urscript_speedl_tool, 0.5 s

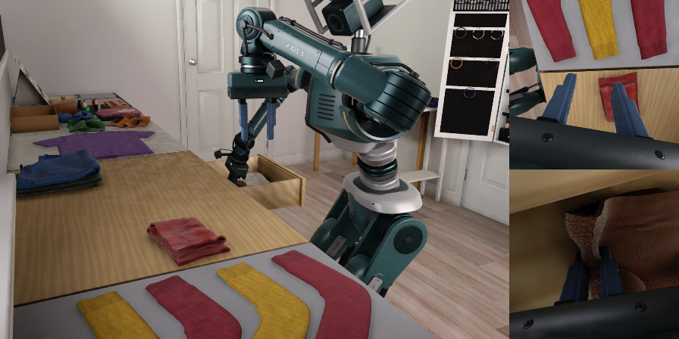R -93 622 1714, -29 95 11, -38 -21 90, 13. L 8 211 906, 2 100 -2, -98 1 -17, 41. Base. Camera 1337, 0 30 95, 100 -1 0

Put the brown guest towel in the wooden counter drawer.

speedl(in_tool([0.006, -0.023, 0.028, 0.20, 0.06, 0.02]), a=5) # right
rq_move(236) # right
speedl(in_tool([0.000, 0.000, 0.000, 0.00, 0.00, 0.00]), a=5) # left
rq_move(160) # left
set_base([0.000, 0.000, 0.000])
